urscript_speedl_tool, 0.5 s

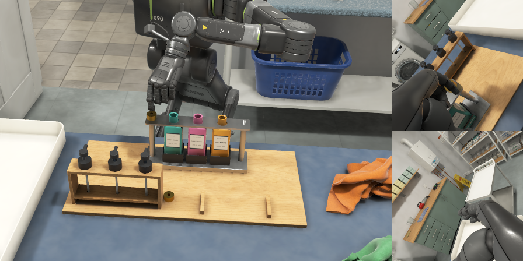R -409 396 1276, 15 18 -97, -98 17 -12, 96, tips 15 -12 123, 21 106 124, 4 106 125, -13 107 122, -28 104 102. L -79 762 1179, 0 100 0, 47 0 88, 43, tips 15 -6 124, 16 -85 126, 7 -44 74, -10 -41 66, -21 -39 60. Base. Camera 933, 2 59 81, 100 -3 0

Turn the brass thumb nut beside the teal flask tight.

speedl(in_tool([0.000, -0.003, -0.002, 0.00, 0.00, 0.00]), a=5) # right
rq_move(0) # right
set_thumb([0.000, 0.000, 0.000]) # right
set_index([0.000, 0.000, 0.000]) # right
set_middle([0.000, 0.000, 0.000]) # right
set_ring([0.000, 0.000, 0.000]) # right
set_little([0.000, 0.000, 0.000]) # right
speedl(in_tool([-0.036, -0.035, -0.001, 0.00, 0.00, 0.00]), a=5) # left
rq_move(134) # left
set_thumb([0.000, 0.000, 0.000]) # left
set_index([-0.002, -0.009, -0.001]) # left
set_middle([0.000, 0.000, 0.000]) # left
set_ring([0.000, 0.000, 0.000]) # left
set_little([0.000, 0.000, 0.000]) # left
set_base([-0.001, 0.000, 0.002])
